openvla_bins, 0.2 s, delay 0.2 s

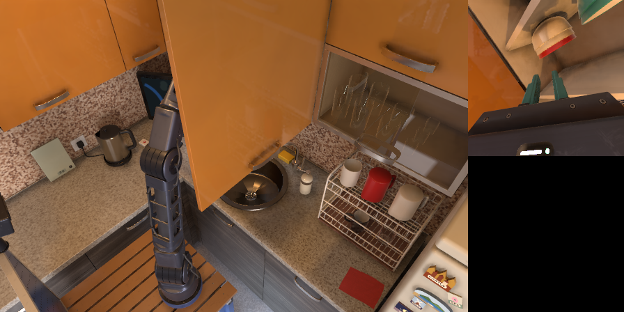R 123 -467 1246, 97 -2 26, -13 -89 43, 24. Camera 1555, -4 -68 -73

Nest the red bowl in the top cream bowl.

123 129 128 128 128 128 56
